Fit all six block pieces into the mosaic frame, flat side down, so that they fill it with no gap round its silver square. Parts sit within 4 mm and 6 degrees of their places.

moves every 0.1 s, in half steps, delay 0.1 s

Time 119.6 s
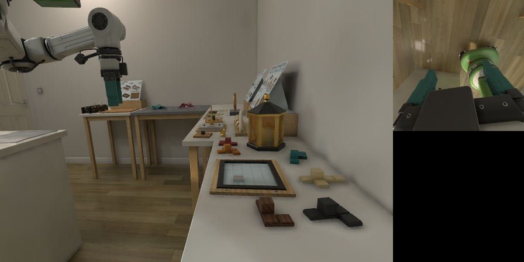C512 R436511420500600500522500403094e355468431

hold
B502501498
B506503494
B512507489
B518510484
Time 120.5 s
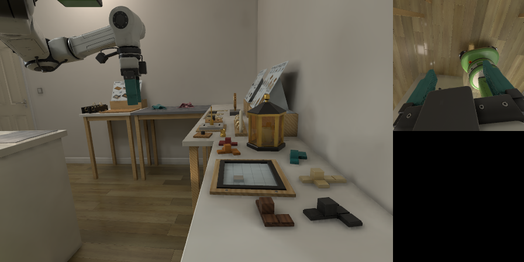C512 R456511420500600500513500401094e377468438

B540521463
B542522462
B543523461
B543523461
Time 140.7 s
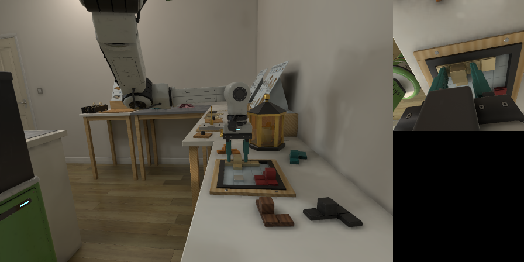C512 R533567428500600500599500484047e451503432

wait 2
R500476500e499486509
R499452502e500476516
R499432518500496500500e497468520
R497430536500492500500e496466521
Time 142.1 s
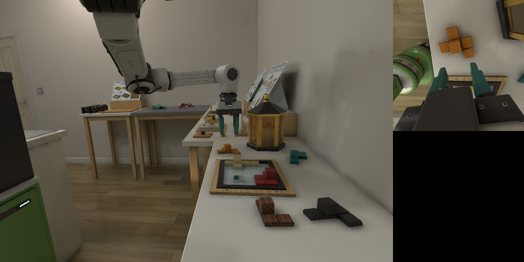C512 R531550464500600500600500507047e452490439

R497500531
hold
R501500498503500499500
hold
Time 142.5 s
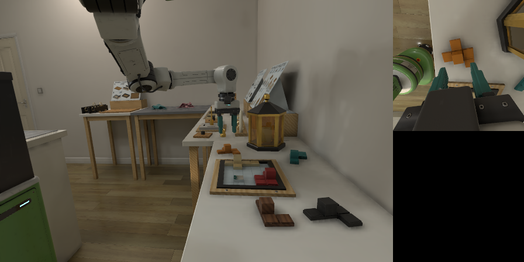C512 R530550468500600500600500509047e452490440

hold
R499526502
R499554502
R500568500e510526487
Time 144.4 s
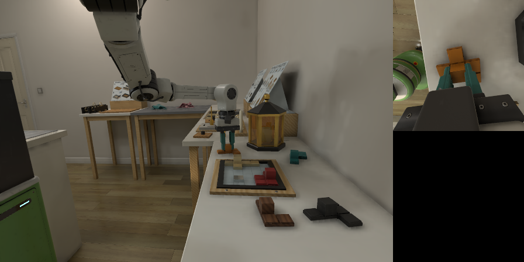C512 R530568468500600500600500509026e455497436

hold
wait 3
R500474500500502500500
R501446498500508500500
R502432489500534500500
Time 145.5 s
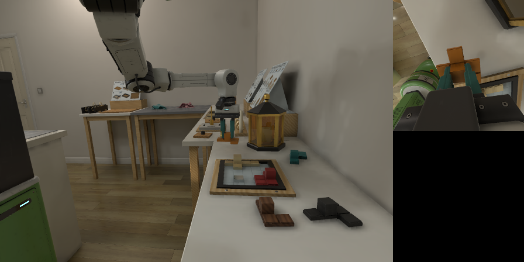C512 R530553462500600501592500460026e451488440

R501484456500576500500
R500490458500576500500
R502492459499574502500
R501494461499574502500
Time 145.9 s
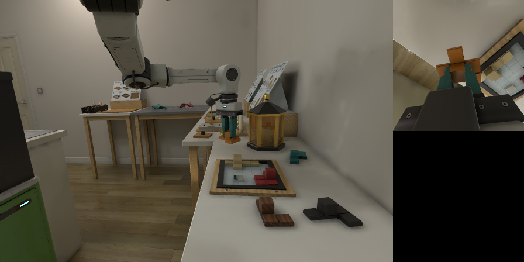C512 R530550453500600501557500418026e449485441

R501494461500574500500e498480508
R501496461498574499500e498480508
R500498462500576500500e499482506
R501500461500576500500e501486505
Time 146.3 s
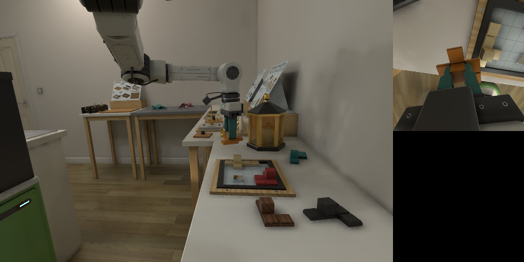C512 R530549445500600500506500400026e448481443

R500498462500574500500e503482507
R500498462499574502500
R501498461500574500500
R501500461500574500500
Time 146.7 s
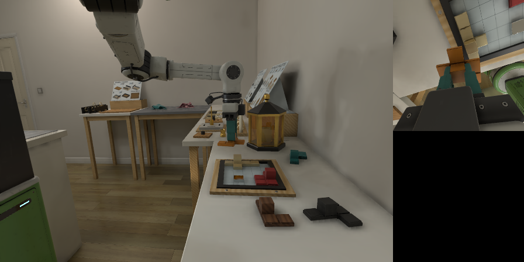C512 R531549436500600500454500411026e449478444

R501500461498574499500
R502502459497576501500
R501500456500576500500
R500502453500574500500e518478509
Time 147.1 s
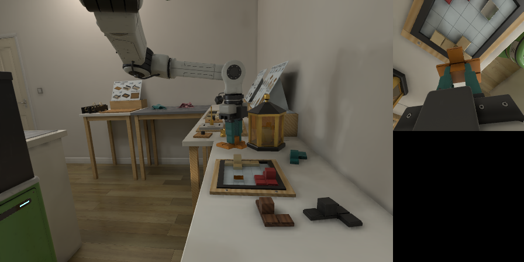C512 R531550428500600500414500449026e451476445

R500502451500574500500
R500506446500574500500
R501510444500572500500
R501520456500554500500
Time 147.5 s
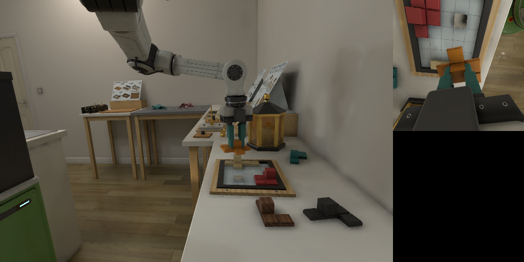C512 R531551417500600500400500500026e456472446

R501526472500534500500
R499520486498516499500
hold
R500500500500500500500
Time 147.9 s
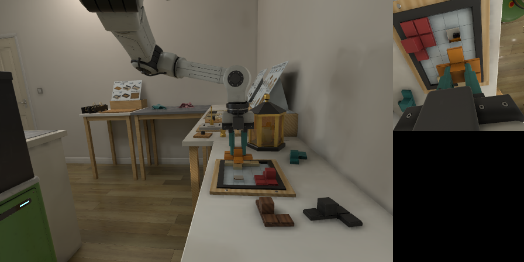C512 R531555413500600500401500516026e458474446

hold
hold
R499516502
R499534502
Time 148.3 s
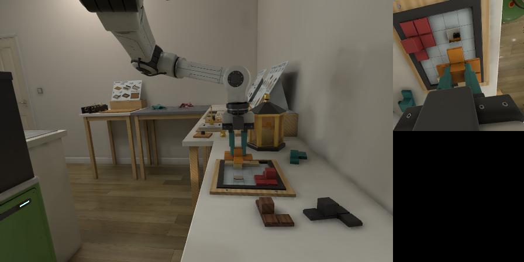C512 R531556413500600500401500516026e458474446

R499540502
R500534500
R498526499
R500518500
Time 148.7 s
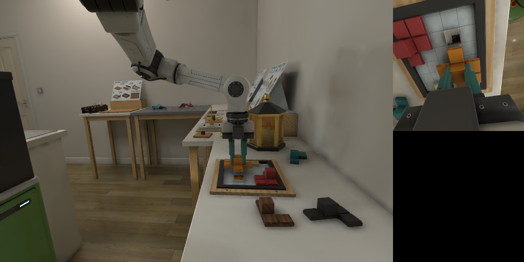C512 R531564413500600500401500516026e459479445

R500512500
R501510498
R498508499
R500506500
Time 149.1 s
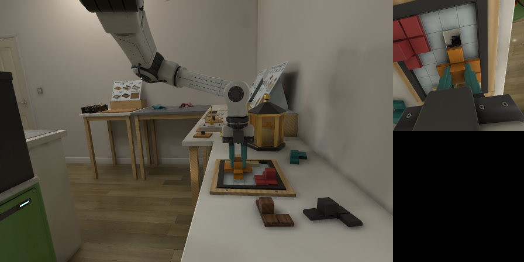C512 R531566413500600500401500516026e459480444

hold
R500500500
hold
hold
R500500500500500500521
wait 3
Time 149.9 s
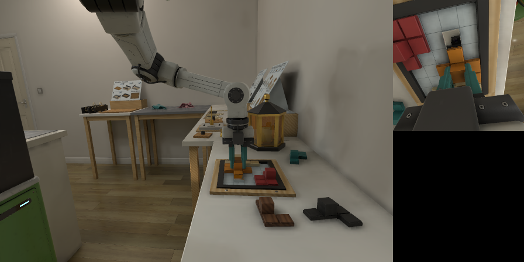C512 R531567413500600500401500516026e459480444

hold
hold
hold
hold
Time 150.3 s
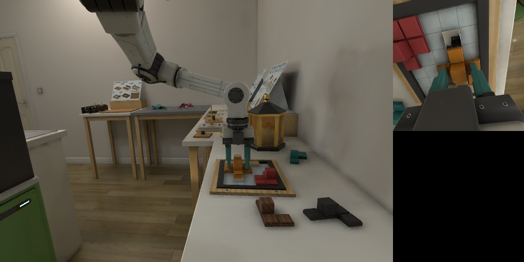C512 R531567413500600500401500516047e459480444

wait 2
R500474500
R502446497
R514430478500498500500
R528432454500496500500
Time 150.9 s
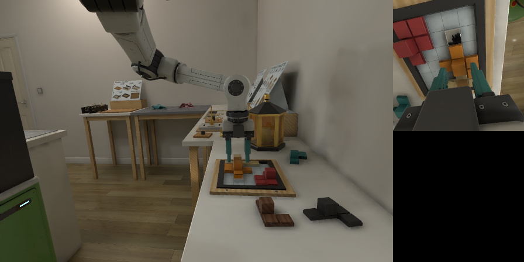C512 R532558412500600500401500515047e460476446

R544450428500492500500
R552472415500490500500
R557490406499490502500
R557496406500488500500
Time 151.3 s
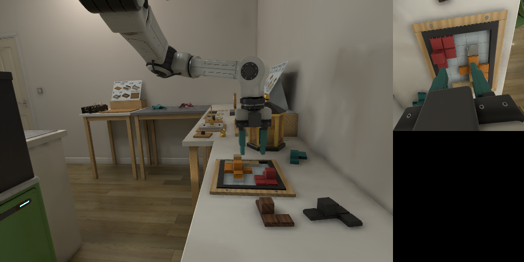C512 R542550395500600500400500509047e477478444

R557500406500488500500
R556500408500488500500e603522462
R557500406500488500500
R557498406500488500500
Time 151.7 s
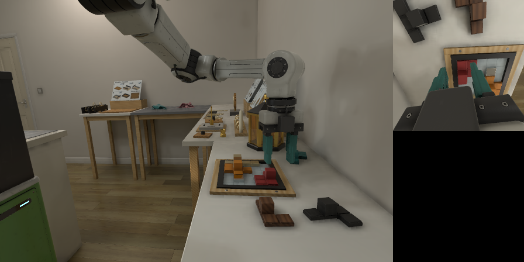C512 R554550375500600500400500500047e499483436

R557500406500490500500
R554500411501490498500
R545500427
R532498447498496499500
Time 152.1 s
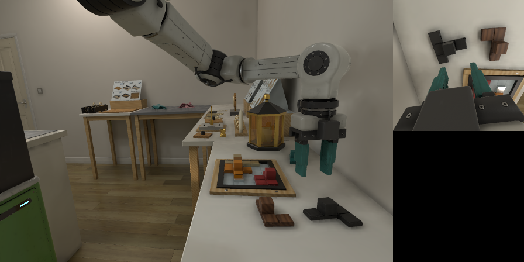C512 R565550357500600501400500493047e516487424

R518500471
hold
hold
hold
hold
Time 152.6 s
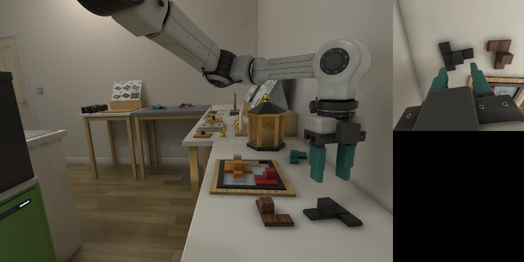C512 R567550353500600500400500492047e519488421

R500526500
R502552501
R502566501e495524490
R500564500
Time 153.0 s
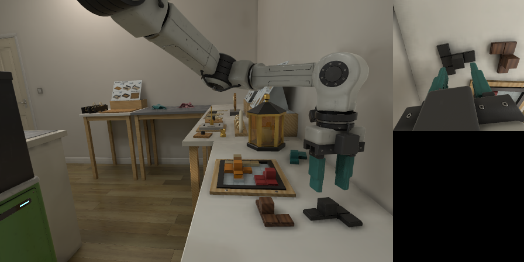C512 R567559354500600500400500492047e518491419

R500554500
R500540500
R499520502
hold
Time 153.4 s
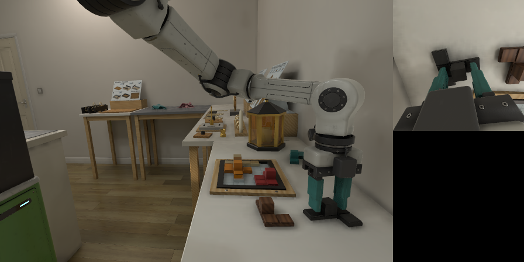C512 R567568354500600500400500492047e517495418

R500500500
hold
hold
R500498500500500500460
R500498500500500500460
R500498500500500500460
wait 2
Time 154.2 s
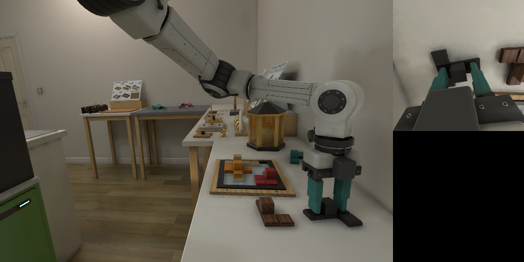C512 R567568354500600500400500492041e517495418

R498500499500500500463
hold
hold
R500500500
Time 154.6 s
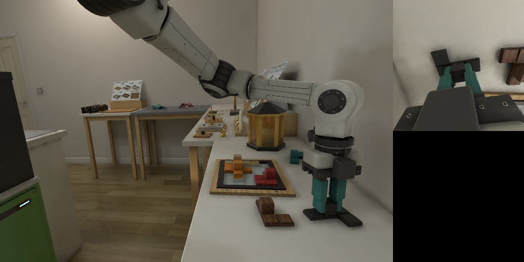C512 R567568354500600500400500492026e517495418

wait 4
R500474500
R500446504
R492424525500504500500
R484422549500506500500
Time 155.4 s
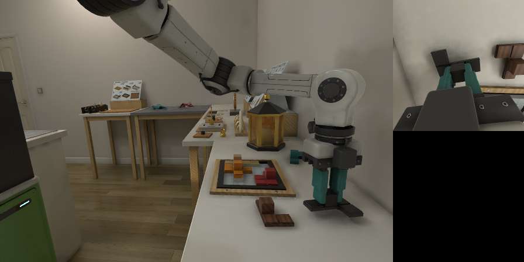C512 R567559355500600500400500493026e517491421

R474440578502510501500
R469464593502510501500e437460562
R465482603500512500500
R466492606500512500500
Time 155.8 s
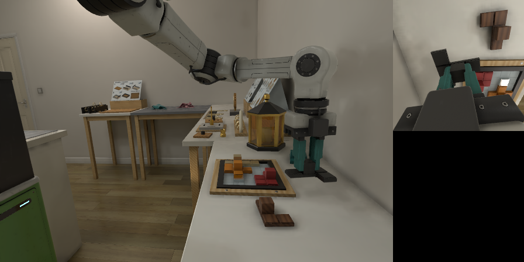C512 R561550374500600500400500501026e504483433

R466498606500512500500
R466500606500512500500
R463500606500512500500
R464500605502512501500
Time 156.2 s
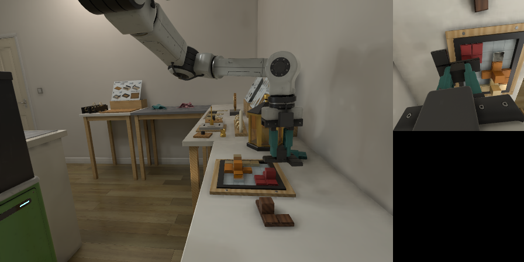C512 R554550396500600500400500510026e486479442

R466504606502510501500
R468512600500508500500e434480516
R476522574500506500500
R487528544
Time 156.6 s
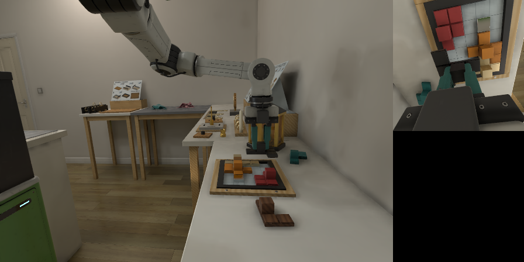C512 R547552416500600500401500516026e472475446

R494522517
hold
hold
hold
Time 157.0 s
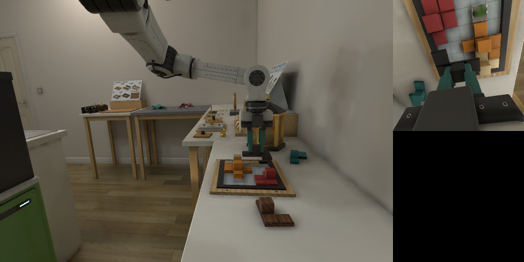C512 R547555418500600500401500516026e471476445

R500518500
R502536501
R500540500
R500532500
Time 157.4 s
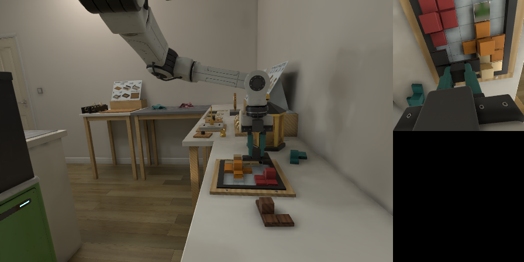C512 R547561418500600500401500516026e472480444

R500524500
R500518500
R500514500
R498510499
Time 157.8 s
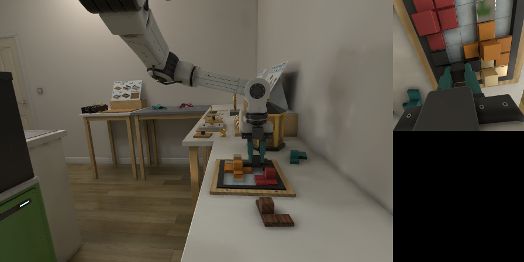C512 R547565418500600500401500516026e472482443

R498508499
R500506500
hold
hold
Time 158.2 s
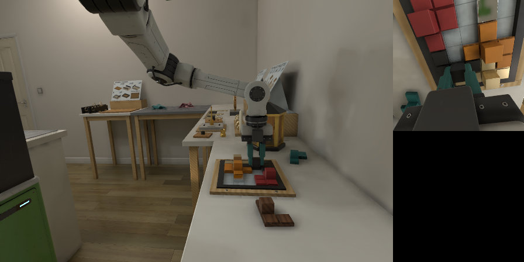C512 R547567418500600500401500516026e472483443

hold
R500500500500500500521
hold
hold
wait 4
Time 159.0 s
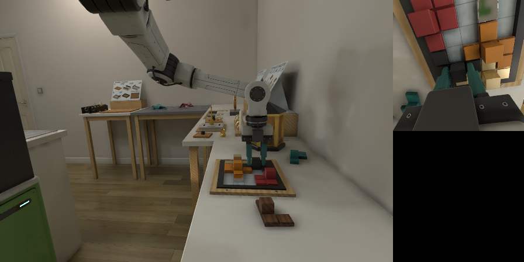C512 R547567418500600500401500516044e472483443

hold
hold
hold
R498474499
R502448501
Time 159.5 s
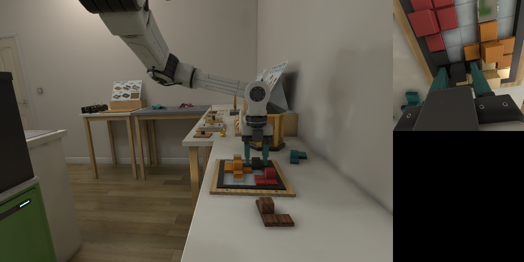C512 R547565418500600500401500516047e472482443

R522430511500504500500
R544430520500508500500
R570448531500514500500
R585472538500516500500
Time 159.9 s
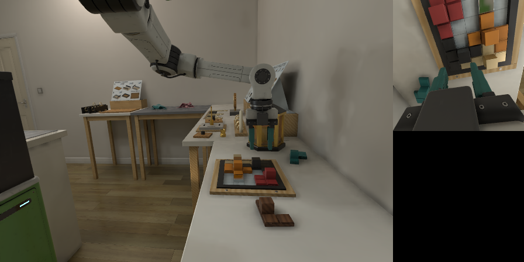C512 R555552422500600500402500522047e478475445

R594490541500516500500e581488486
R596496542500518500500e587488480
R598498543500518500500
R593498543501514498500
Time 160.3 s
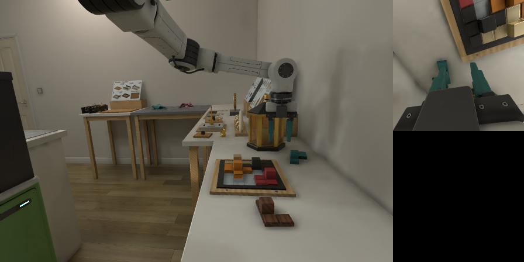C512 R575550431499600500406499534047e496473441

R575500534501510498500
R554500526501506498500
R529500513501504498500
hold
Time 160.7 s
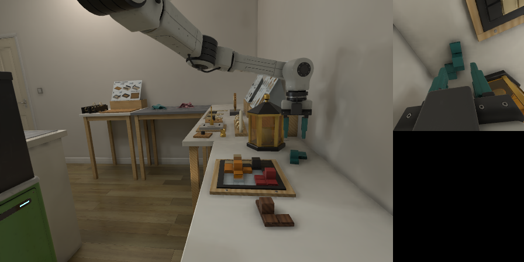C512 R587550436500600500408500539047e507473435

hold
hold
hold
R501528503
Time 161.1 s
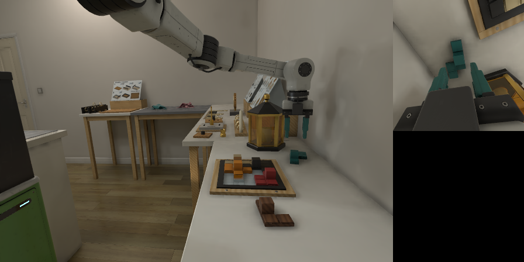C512 R587550436500600500408500539047e507473436

R500556504
R499570502
R499564502e515528483
R500554500
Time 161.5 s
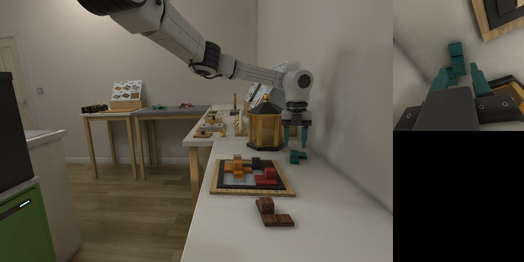C512 R587563437500600500408500539047e509480432

R500540500
R498522499
hold
hold
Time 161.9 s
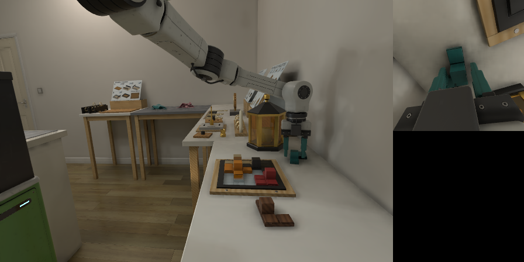C512 R587568437500600500408500539047e510482431

hold
R500500500500498500460
R500500500500498500460
R500500500500500500460
R500498500
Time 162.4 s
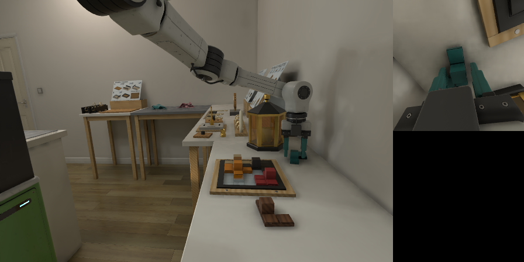C512 R587569437500600500408500538045e510482431

R500498500500500500460
R500498500500500500464
hold
hold
